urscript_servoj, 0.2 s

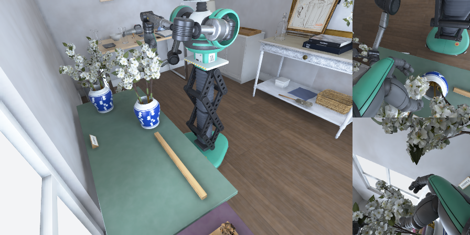R joints 4 17 20 71 130 -81 -2, 441 -281 1104, -4 90 43, 100 0 8, 68, tips 15 5 124, 23 88 126, 7 88 125, -10 40 66, -22 39 59. L joints 100 11 -85 100 100 -89 -41, 342 -69 1220, 41 37 -83, 52 66 55, 68, tips 15 -5 124, 24 -88 125, 6 -88 125, -10 -40 66, -21 -39 60. Torso joints 428. Base. Camera 786 1019 1591, -37 -71 -60, -85 52 -9
servoj([0.0697, 0.2887, 0.3482, 1.2404, 2.2646, -1.4107, -0.0368]) # right
rq_move(75) # right
set_thumb([0.015, 0.005, 0.124]) # right
set_index([0.023, 0.088, 0.126]) # right
set_middle([0.007, 0.088, 0.125]) # right
set_ring([-0.010, 0.040, 0.066]) # right
set_little([-0.022, 0.039, 0.059]) # right
servoj([1.7490, 0.1843, -1.4857, 1.7411, 1.7421, -1.5531, -0.7183]) # left
rq_move(74) # left
set_thumb([0.015, -0.005, 0.124]) # left
set_index([0.024, -0.088, 0.125]) # left
set_middle([0.006, -0.088, 0.125]) # left
set_ring([-0.010, -0.040, 0.066]) # left
set_little([-0.021, -0.039, 0.060]) # left
set_torso([0.428])
set_base([0.000, 0.000, 0.0000])

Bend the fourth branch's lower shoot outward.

set_thumb([0.015, 0.006, 0.124]) # right
set_little([-0.021, 0.040, 0.059]) # right
servoj([1.7410, 0.1943, -1.4787, 1.7366, 1.7565, -1.5762, -0.8004]) # left
set_ring([-0.010, -0.041, 0.066]) # left
set_little([-0.022, -0.039, 0.060]) # left
set_base([0.000, 0.000, -0.0001])
